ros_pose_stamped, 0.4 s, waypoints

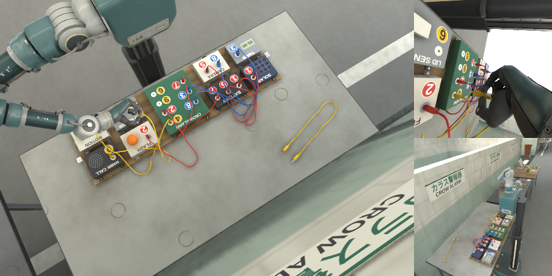R 212 -132 153, 47 61 -64, -79 61 -1, 0, tips 17 35 106, 19 55 108, 7 45 63, -10 43 56, -22 42 51. Base. Camera 630 -91 1187, -20 12 -97, 50 86 0
pose: {position: {x: 0.2122, y: -0.1321, z: 0.1527}, orientation: {x: -0.403, y: 0.811, z: 0.185, w: 0.382}}
gripper: {position: 0.0001}
thumb: {thumb_x: 0.0173, thumb_y: 0.0349, thumb_z: 0.1059}
index: {index_x: 0.0190, index_y: 0.0552, index_z: 0.1079}
middle: {middle_x: 0.0067, middle_y: 0.0449, middle_z: 0.0625}
ring: {ring_x: -0.0100, ring_y: 0.0426, ring_z: 0.0561}
little: {little_x: -0.0218, little_y: 0.0417, little_z: 0.0510}
base: {forward: 0.0000, left: 0.0000, turn_left: 0.000}

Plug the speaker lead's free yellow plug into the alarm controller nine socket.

pose: {position: {x: 0.1707, y: -0.0572, z: 0.1185}, orientation: {x: -0.284, y: 0.825, z: 0.157, w: 0.463}}
gripper: {position: 0.0000}
thumb: {thumb_x: 0.0194, thumb_y: 0.0508, thumb_z: 0.0970}
index: {index_x: 0.0220, index_y: 0.0395, index_z: 0.0971}
middle: {middle_x: 0.0067, middle_y: 0.0449, middle_z: 0.0633}
ring: {ring_x: -0.0101, ring_y: 0.0428, ring_z: 0.0560}
little: {little_x: -0.0211, little_y: 0.0414, little_z: 0.0516}
